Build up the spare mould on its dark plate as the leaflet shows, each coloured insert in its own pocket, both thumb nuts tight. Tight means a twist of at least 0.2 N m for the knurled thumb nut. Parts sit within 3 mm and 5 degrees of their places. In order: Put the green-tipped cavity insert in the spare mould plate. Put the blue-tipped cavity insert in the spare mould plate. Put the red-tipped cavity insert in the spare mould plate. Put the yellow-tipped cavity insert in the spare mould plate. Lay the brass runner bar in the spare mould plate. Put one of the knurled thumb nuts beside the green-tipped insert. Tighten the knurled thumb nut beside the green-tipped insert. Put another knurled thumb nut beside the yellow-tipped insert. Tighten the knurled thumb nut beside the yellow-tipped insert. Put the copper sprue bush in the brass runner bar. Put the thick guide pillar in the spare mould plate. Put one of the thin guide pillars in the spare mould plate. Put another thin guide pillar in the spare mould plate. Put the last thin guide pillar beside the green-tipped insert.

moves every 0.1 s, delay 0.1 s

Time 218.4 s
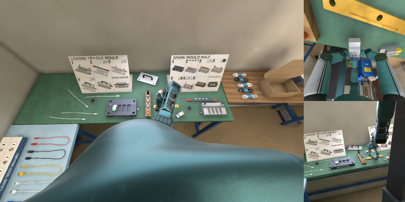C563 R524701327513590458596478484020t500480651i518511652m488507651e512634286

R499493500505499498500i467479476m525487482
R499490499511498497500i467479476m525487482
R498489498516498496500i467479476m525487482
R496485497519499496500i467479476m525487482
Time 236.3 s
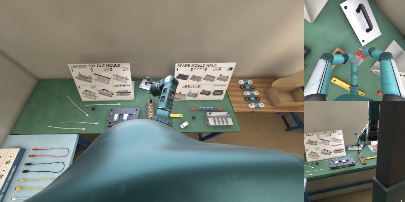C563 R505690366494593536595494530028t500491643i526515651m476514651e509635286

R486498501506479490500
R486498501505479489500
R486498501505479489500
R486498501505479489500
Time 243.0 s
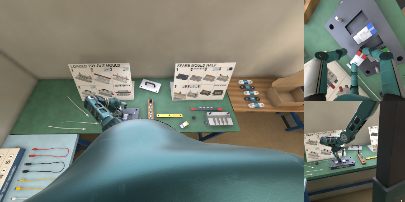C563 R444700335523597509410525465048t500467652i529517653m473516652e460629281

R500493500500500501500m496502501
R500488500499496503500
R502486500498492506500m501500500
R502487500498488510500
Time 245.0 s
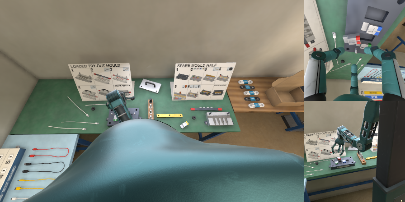C563 R439686333461591488481479404058t500463652i533519653m468518653e487643266

R499508500498493508500
R501509499499496504500
R501507499
R500504500
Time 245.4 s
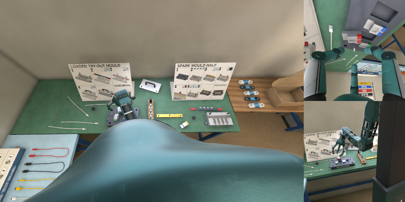C563 R439688333456588483490476403058t500463652i533519653m468518653e489643266

R500502500
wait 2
R500500500
hold
R500502500
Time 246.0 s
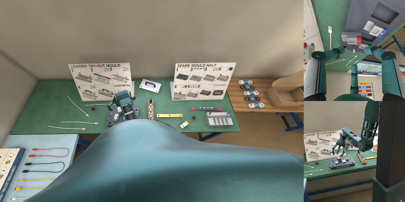C563 R439689333456588483490476403058t500463652i533519653m468518653e489643266

R500508500
R500515500
R500519500
R500519500
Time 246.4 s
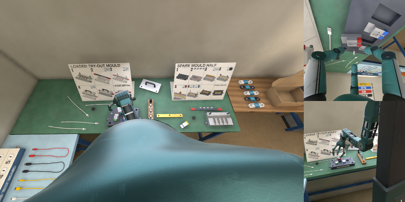C563 R439693333456588483490476403058t500463652i533519653m468518653e489644265

R500515500
R500510500t500503500i497498500m503498500
R500506500501501499500t500508500i492495500m508496500
Rt500511501i489494500m511494500
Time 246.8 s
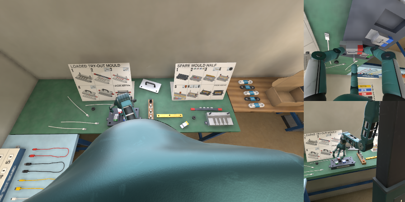C563 R439699333456588484490477403054t500465652i531518653m470518653e489644265

Ri493496500m506496500
R500502499499500500500t500506497i488493494m510494495
Rt500516492i475486486m520489488
Rt500522488i468482480m525485483
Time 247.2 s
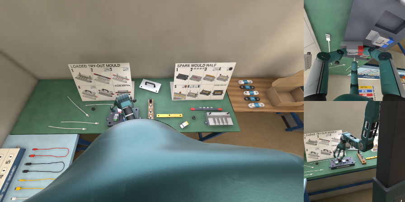C563 R439699334456588484489477403038t500471652i527516653m481511650e489644265

Rt500522489m518489488
R500501499t500526488i466480480m511494494
Rm503498501
Rm500500502
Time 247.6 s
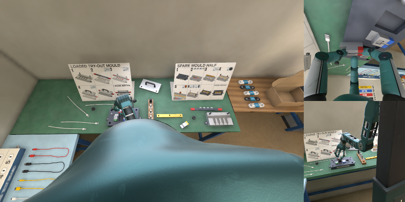C563 R439699333456588484489477403024t500472651i526515652m503498637e489644265

R500498499
R500495499t500523490i469482483m497501502
R499491500t500522491i470483484m497502503
R499488501t500523490i469482482m498501501
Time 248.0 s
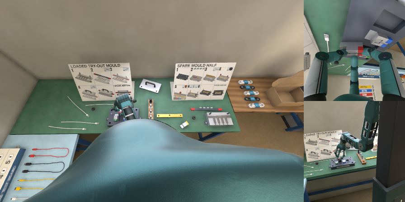C563 R439698333456588484489477403023t500472651i526515652m501499640e489644265

R500488501t500526489i466480480m503499498
R501488501t500526488
R501491500
hold
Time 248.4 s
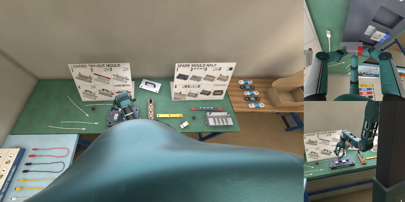C563 R439693333456588484489477403025t500472651i526515652m503498638e489644265

R500498500
hold
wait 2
R500496499
R500492497501502499500
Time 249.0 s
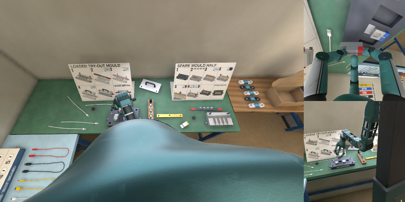C563 R439693333456588484489477403025t500472651i526515652m504498638e489644265

R501491491503507497500
R503493483505512496500
R504496479505515497500
R504498478502517499500
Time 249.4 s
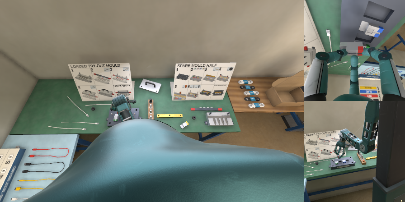C563 R440690327458591497471483406025t500472651i526515652m504498638e491645257

R504502479499517502500
R504507482497515504500
R503511489497509504500
R502512496498504502500
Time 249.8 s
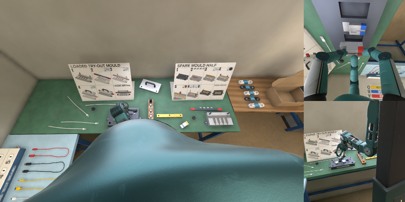C563 R441693321454589502456479413025t500472651i526515652m504498638e495646249

R501510500
R500506500
R500502500
R500501500
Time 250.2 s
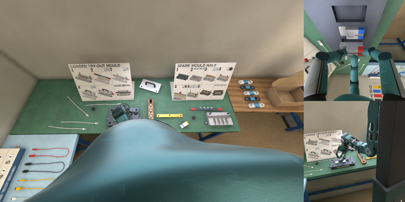C563 R441696321454589501455478413025t500472651i526515652m504498638e495646249

hold
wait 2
R500500500
R500501500
R499503500
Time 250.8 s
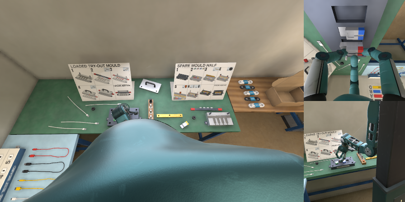C563 R441696321454589501455478413025t500472651i526515652m504498638e495646249

R499503500501501500500
R499503500
R500504499
R500503499500500499500
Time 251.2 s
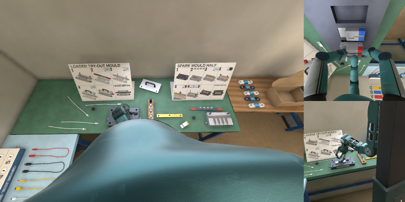C563 R441698321454589502455479413025t500472651i526515652m504498638e495646249

R500501500
R500501500
R500503500
R500504500
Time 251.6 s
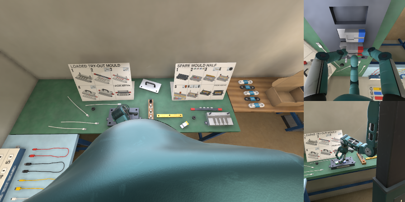C563 R441699321455589502455479413025t500472651i526515652m504498638e495646249

R500505500
R500505500
R500505500
R500505500
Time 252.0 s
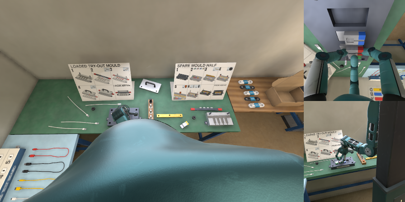C563 R441701321455589502455479413025t500472651i526515652m504498638e495646249

R500506500
R500504500
R500499500
hold
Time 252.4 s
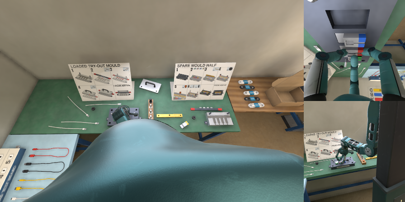C563 R440703321455589502455479413025t500472651i526515652m504498638e495646250

hold
hold
hold
hold
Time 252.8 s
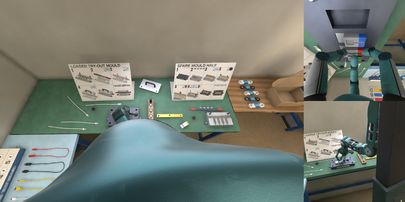C563 R441702321455589502455479413025t500472651i526515652m504498638e495646249

Rt500525488i468481482m499500500
R500500501t500512495i484490493
Rt500499500i499500500
R500499500i501500500
Rt500499500i501501500m499501501
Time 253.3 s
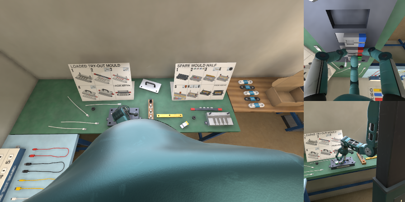C563 R441702321455589502455479413027t500469652i527516653m503498638e495646249

Rt500499500i501501500m498501501
Rt500498500i502501500m497502501
R501497500t500494500i504502500m484509508
R501492500t500497500i502501500m481511509
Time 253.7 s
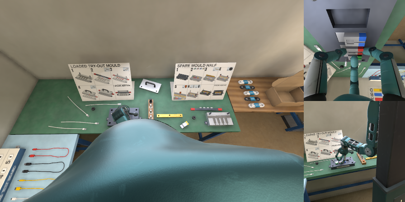C563 R441702321455589502455479413030t500467652i530517652m498501641e495646249

R501484499502501498500t500493500i505503500m475514510
R502477496504501494500t500497501i503501500m480511507
R505475490507502490500t500499500i501500500m486508504
R510478483509502487500t500501500m492505502
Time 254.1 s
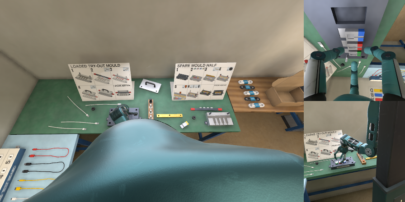C563 R442693319462592508452488413055t500462653i533519653m473516651e496646247

R516485475508502486500m495503501
R520489471507502487500
R519494473505502490500
R515497480503501492500
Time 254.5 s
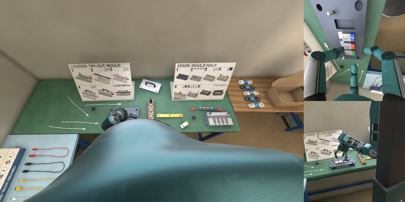C563 R450688309479596519448506415058t500462652i533519653m468518652e503646241

R509499487502500495500
R505500492
R502501496500500499500
hold
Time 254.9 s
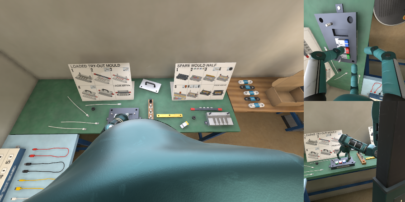C563 R453688305483596522449510415058t500462652i533519653m468518652e506646239

hold
hold
B500500504
B500500512
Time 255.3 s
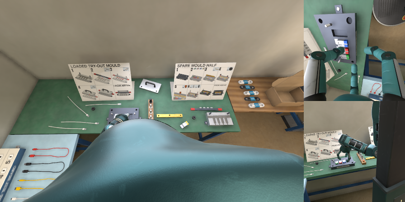C563 R453688305484596521449510415058t500462652i533519653m468518652e505646239

B500500519
B500500516
hold
hold
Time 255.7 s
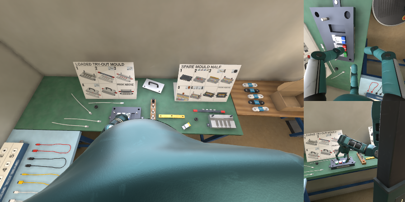C563 R453688305484596521449510415058t500462652i533519653m468518652e506646240

hold
R504497505 B500500500
R507494511500501500500
R512489520499502500500
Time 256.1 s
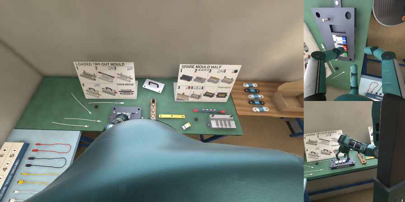C563 R454687307484596521448510415058t500462652i533519653m468518652e505646239

R517485528499503500500
R522481536499504500500
R525479540499505500500
R528476543499507500500
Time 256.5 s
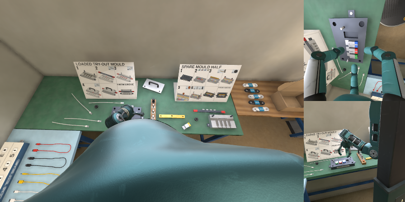C563 R464679323485597520443508418058t500462652i533519653m468518652e499646244

R529475544499508500500
R529476545499508500500
R528476545500509500500
R528476545501510499500
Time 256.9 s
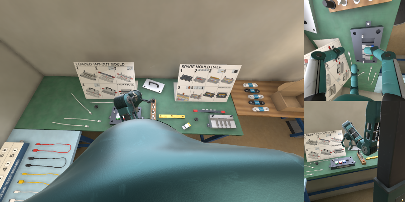C563 R476669341486597521433506426058t500462652i533519653m468518652e492645259

R529475544501511499500
R532475541502512499500
R536475537503513499500
R542477528504513498500
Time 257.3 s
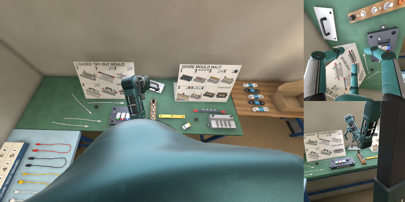C563 R490659358491596525422509438058t500462652i533519653m468518652e491640276

R547479516504514498500
R551483499505516498500
R552488485506517498500
R549494472506518498500
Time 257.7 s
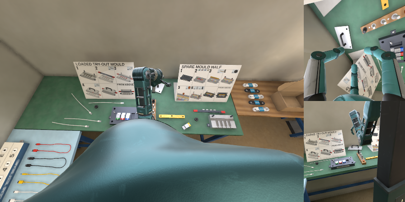C563 R511653356500594533410515458058t500462652i533519653m468518652e496640278

R545497465506518498500
R542499462506519498500
R540500462506519498500
R538501463505519499500
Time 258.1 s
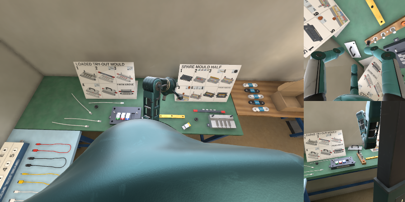C563 R526652343510592539404518481058t500462652i533519653m468518652e499644266

R538501464505519499500
R537500464504520500500
R536500465502520501500
R535502467501520502500
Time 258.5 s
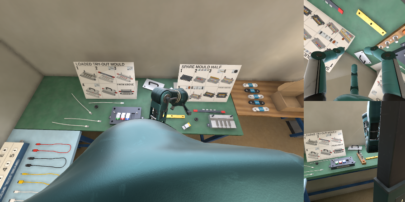C563 R542652328520589540402518509058t500462652i533519653m468518652e501646257

R534504469500520502500
R532508470498520502500
R530512472497520503500
R527518475496520503500
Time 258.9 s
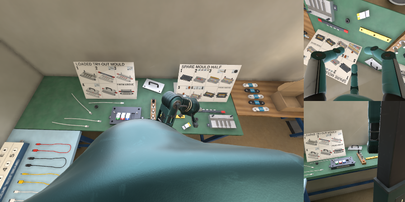C563 R555655316527591532408514536058t500462652i533519653m468518652e502646255

R525523478495520503500
R520529482494519504500
R516532487494519504500
R511535491493519504500
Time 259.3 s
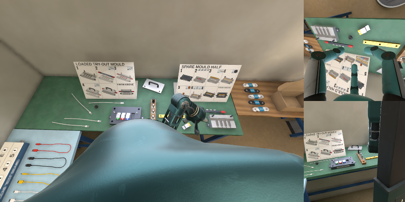C563 R564667308529594518420513559058t500462652i533519653m468518652e505645257

R508538494493519503500
R505541497493519502500
R502541499494518502500
R500540501495517501500
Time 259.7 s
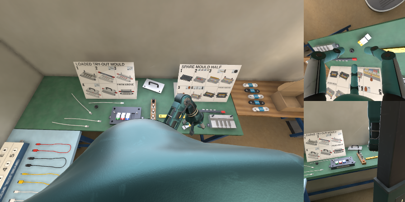C563 R567685305527596500441517579058t500462652i533519653m468518652e508644262

R500538501495516500500
R500533501496513500500
R500526501496509502500
R500518501494506506500
